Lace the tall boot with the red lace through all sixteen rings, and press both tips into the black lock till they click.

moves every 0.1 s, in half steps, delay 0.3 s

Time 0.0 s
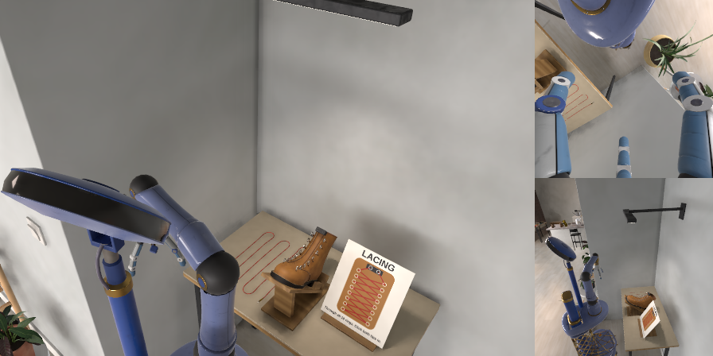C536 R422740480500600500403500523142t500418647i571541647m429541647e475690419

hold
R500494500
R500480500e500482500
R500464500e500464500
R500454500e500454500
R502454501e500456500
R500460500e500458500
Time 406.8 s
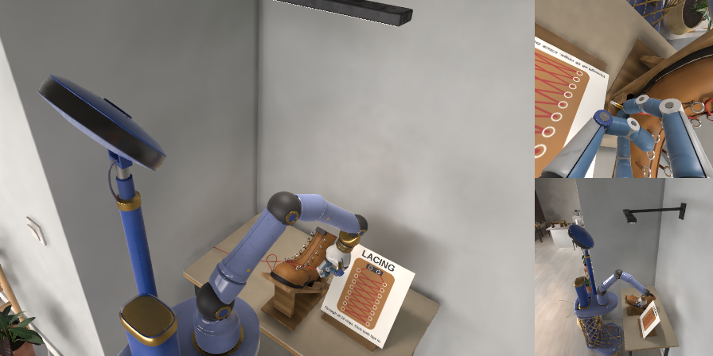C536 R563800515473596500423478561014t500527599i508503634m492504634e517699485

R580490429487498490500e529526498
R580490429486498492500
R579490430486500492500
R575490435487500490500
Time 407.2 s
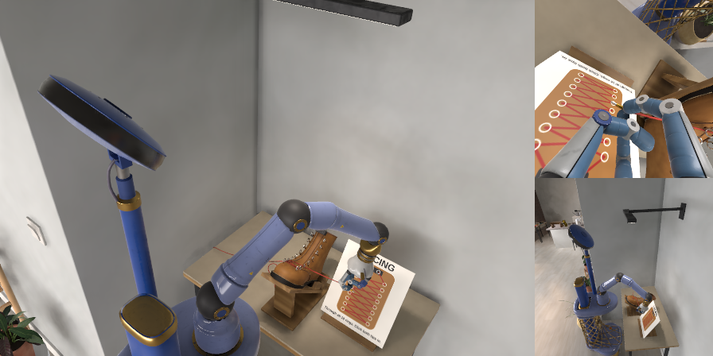C536 R581798499479597492422488562014t500527599i508503634m492504634e523704483

R559492447489498491500
R541496463
R521498483497500497500
hold
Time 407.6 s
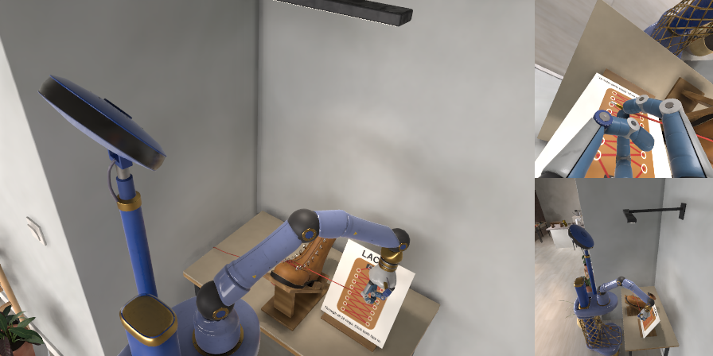C536 R596796485484597483422498562013t500527599i508503634m492504634e530711481

R498498499498500499500
R498500499
hold
hold
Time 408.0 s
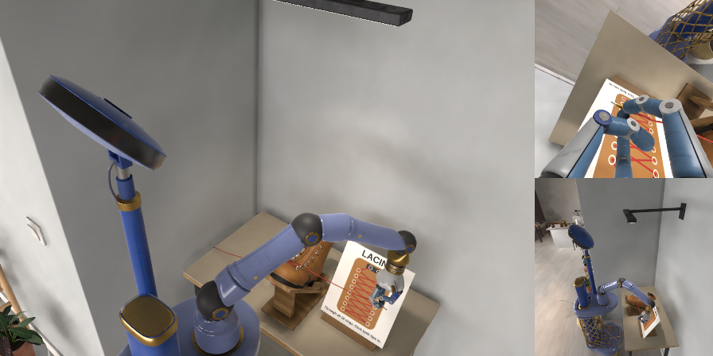C536 R599796483486597482422500562014t500527599i508503634m492504634e531712480

hold
R483496514
R462492531
R440488550
R427486559
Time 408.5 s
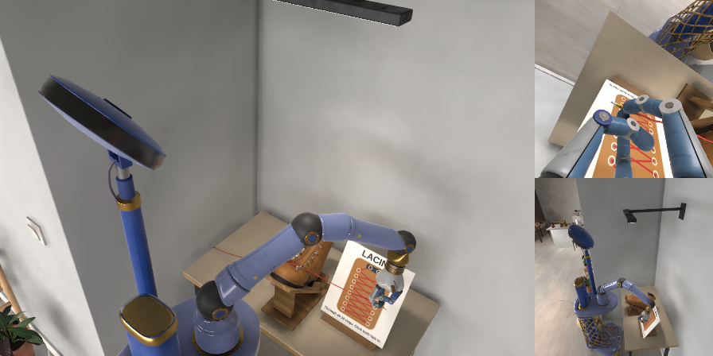C536 R599796483486597482422500562013t500527599i508503634m492504634e530711481

R420486567
R419486569
R419486569
R420486565
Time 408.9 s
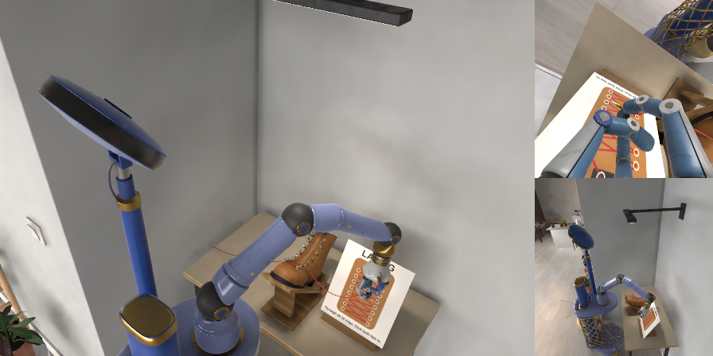C536 R585794494486597482421501562014t500527599i508503634m492504634e520702485

R418486564
R416488565e452476518
R414492564e452480518
R418496560
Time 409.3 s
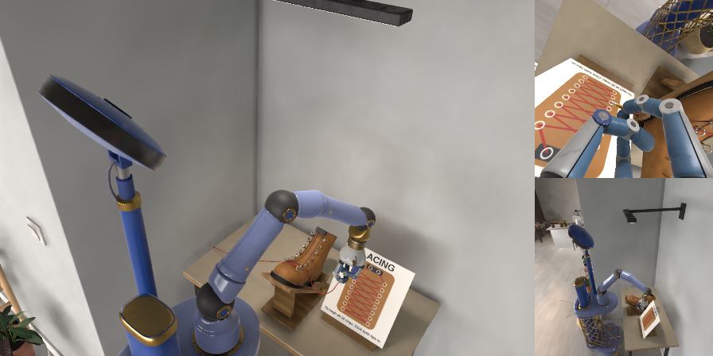C536 R568791508486597482421501562014t500527599i508503634m492504634e509695488

R431500550
R443504544
R449508541
R452508538
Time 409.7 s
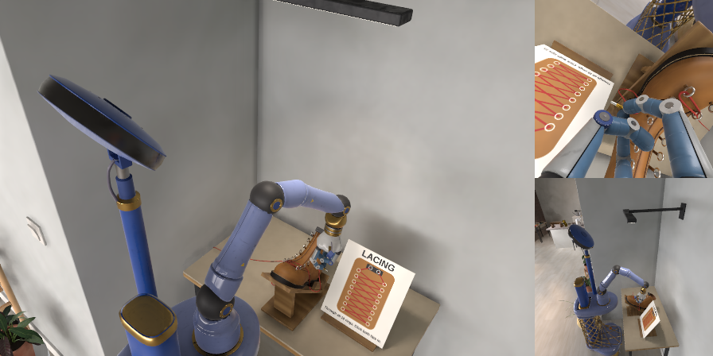C536 R549790523486597482421501562013t500527599i507503634m492504634e500691491

R454508534
R458506529501500503500
R471502516500504515500
R482500501499506526500
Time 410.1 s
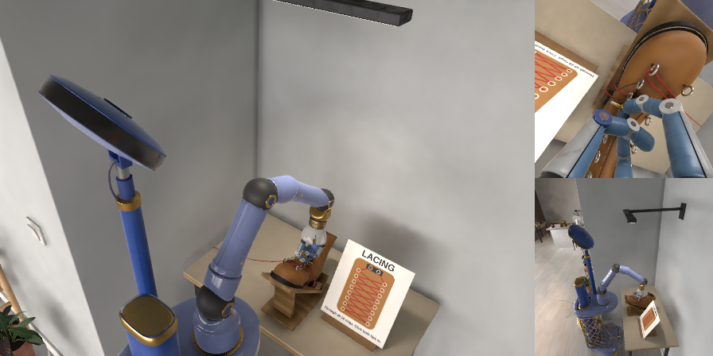C536 R539791530486597482421500562014t500527599i507503634m492504634e497691493

R493506492500506524500
R498510490501502513500
R499506493
hold
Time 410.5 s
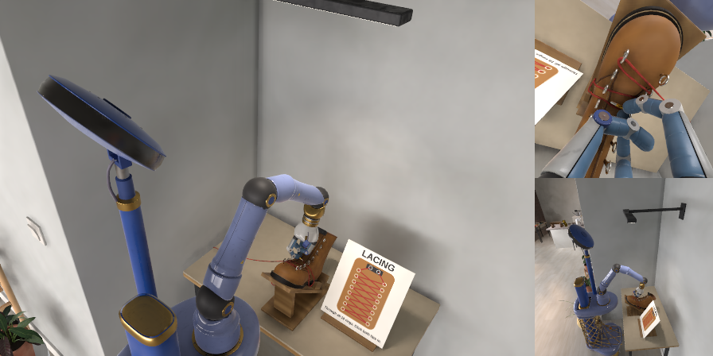C536 R533792533474595482424491564013t500527599i507503634m492504634e500693495

hold
hold
hold
R505502494
R508504486
